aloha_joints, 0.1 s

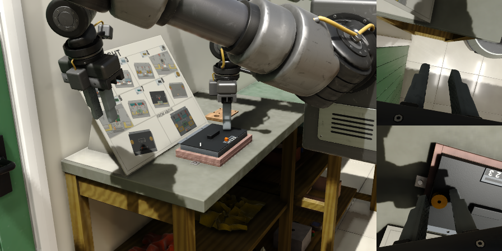R joints 105 9 -106 114 -72 8 163, 434 -65 49, 0 0 -100, -52 85 0, 29. L joints 133 52 -125 113 -67 31 -116, 474 329 186, 2 -26 -97, -100 -5 0, 27. Torso joints 683. Base. Camera -169 944 486, 55 -76 -35, -82 -58 -3
[2.326, 0.912, -2.175, 1.965, -1.167, 0.539, -2.026, 0.25, 1.827, 0.162, -1.849, 1.993, -1.254, 0.133, 2.840, 0.26, 0.683, 0.000, 0.000, 0.000]

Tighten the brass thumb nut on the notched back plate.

[2.327, 0.912, -2.175, 1.965, -1.167, 0.539, -2.026, 0.25, 1.828, 0.161, -1.850, 1.997, -1.252, 0.133, 2.818, 0.31, 0.683, 0.000, 0.000, 0.000]
